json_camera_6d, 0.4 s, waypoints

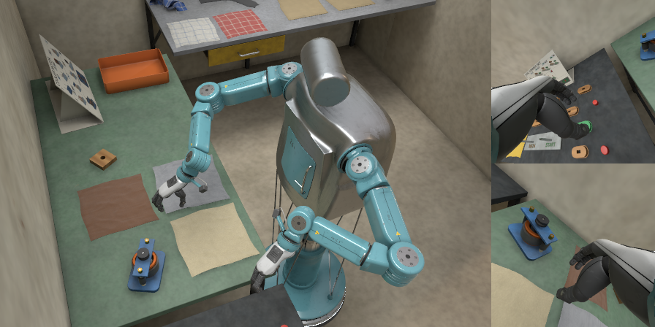R -264 151 1690, -4 69 73, -97 16 -21, 56, tips 15 11 125, 21 82 125, 4 82 125. L 59 330 1375, -4 68 73, 69 -51 51, 56, tips 16 -13 124, 21 -83 125, 4 -85 125. Base. Camera 1512, 3 -68 -73
{"right": {"position": [-0.264, 0.151, 1.690], "rotation": [0.259, 0.710, -0.655, -0.965, 0.162, -0.206], "gripper": 0.056, "thumb": [0.015, 0.011, 0.125], "index": [0.021, 0.082, 0.125], "middle": [0.004, 0.082, 0.125]}, "left": {"position": [0.059, 0.330, 1.375], "rotation": [-0.719, -0.526, 0.454, 0.694, -0.509, 0.509], "gripper": 0.056, "thumb": [0.016, -0.013, 0.124], "index": [0.021, -0.083, 0.125], "middle": [0.004, -0.085, 0.125]}, "base": [0.000, 0.000, 0.000]}

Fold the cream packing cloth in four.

{"right": {"position": [-0.210, 0.153, 1.752], "rotation": [0.312, 0.704, -0.638, -0.949, 0.206, -0.237], "gripper": 0.056, "thumb": [0.015, 0.011, 0.125], "index": [0.021, 0.082, 0.125], "middle": [0.004, 0.083, 0.125]}, "left": {"position": [-0.011, 0.306, 1.520], "rotation": [-0.585, -0.606, 0.539, 0.810, -0.409, 0.420], "gripper": 0.055, "thumb": [0.015, -0.012, 0.124], "index": [0.021, -0.082, 0.125], "middle": [0.004, -0.082, 0.125]}, "base": [0.000, 0.000, 0.000]}
